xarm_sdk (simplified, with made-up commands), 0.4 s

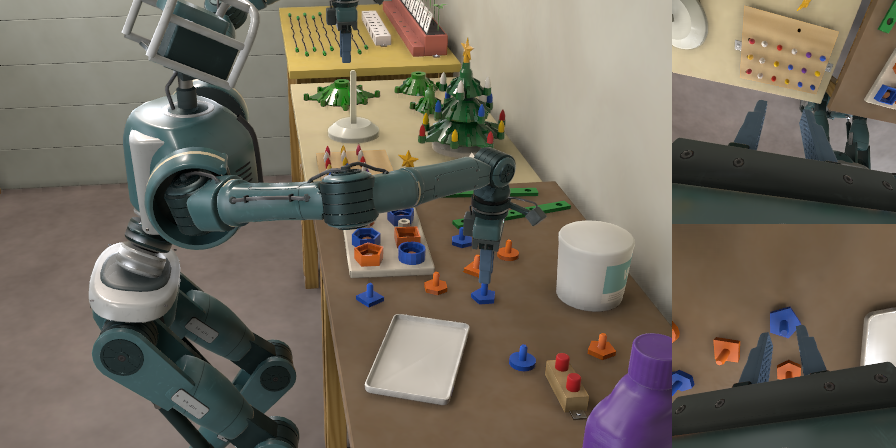R 570 -256 59, 0 0 -100, -34 -94 0, 30. L 379 443 282, -1 0 -100, 0 -100 0, 40. Base. Camera 181 -1631 862, 7 89 -45, 100 -9 -1
right.set_servo_cartesian([569.9, -256.1, 59.0, -179.9, -0.2, -20.1])
right.set_gripper_position(228)
left.set_servo_cartesian([379.2, 443.0, 282.5, -179.9, 0.4, 0.1])
left.set_gripper_position(312)
base.move(0.0, 0.0, 0.0)

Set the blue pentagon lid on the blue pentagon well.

right.set_servo_cartesian([570.1, -255.9, 39.4, -179.9, -0.2, -20.1])
left.set_servo_cartesian([379.3, 442.8, 282.5, -179.8, 0.3, 0.0])
base.move(-0.1, 0.0, 0.0)
